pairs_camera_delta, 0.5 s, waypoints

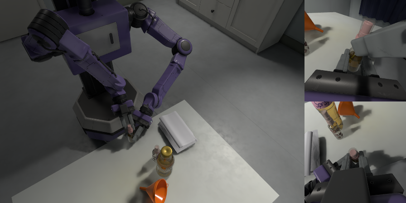R -103 122 868, 30 95 8, -92 31 -24, 22. L -100 164 899, -50 81 -32, -86 -41 31, 32. Camera 845, 0 -62 -79

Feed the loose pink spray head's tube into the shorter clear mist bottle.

R: position x=+0 y=+4 z=+4 rotation rx=+7.0 ry=-2.5 rz=+1.5 grip=-22 | L: position x=-1 y=+0 z=+2 rotation rx=-0.1 ry=+0.1 rz=+0.1 grip=-10
